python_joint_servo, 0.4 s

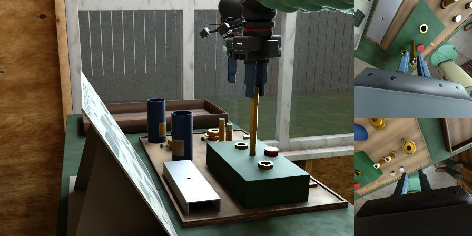R joints 110 28 -108 100 -75 79 57, 773 -25 201, 0 0 -100, 18 -98 0, 29. L joints 110 59 -104 115 100 -89 -164, 698 303 222, 0 0 -100, -63 -78 0, 21. Torso joints 613. Camera 690 1214 388, 19 -95 -24, -98 -20 -1
right.servo_j([1.916, 0.495, -1.883, 1.743, -1.303, 1.378, 0.997])
right.gripper.move(0.029)
left.servo_j([1.918, 1.024, -1.811, 2.000, 1.744, -1.546, -2.870])
left.gripper.move(0.021)
torso.move(0.613)

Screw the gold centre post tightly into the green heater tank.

right.servo_j([1.914, 0.495, -1.884, 1.744, -1.305, 1.377, 0.998])
left.servo_j([1.928, 1.023, -1.828, 2.000, 1.747, -1.539, -2.673])
left.gripper.move(0.024)
torso.move(0.615)
